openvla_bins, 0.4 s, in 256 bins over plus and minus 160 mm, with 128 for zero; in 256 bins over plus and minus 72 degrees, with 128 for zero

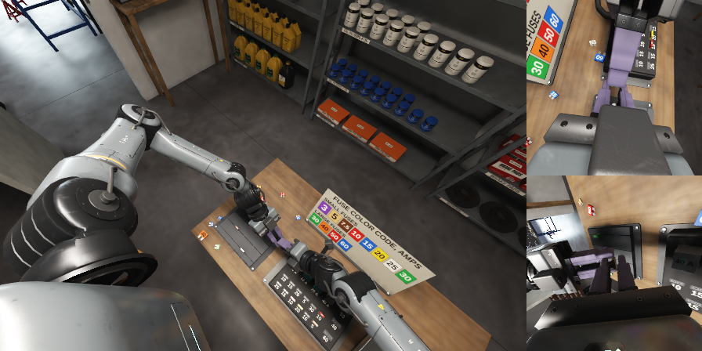R 71 240 745, -49 -10 87, 50 79 37, 17. L 52 229 764, 50 78 37, -71 61 -34, 18. Base. Camera 893, 0 -48 -88

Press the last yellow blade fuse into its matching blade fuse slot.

128 128 128 128 128 128 8 128 128 128 128 128 128 24 128 128 128
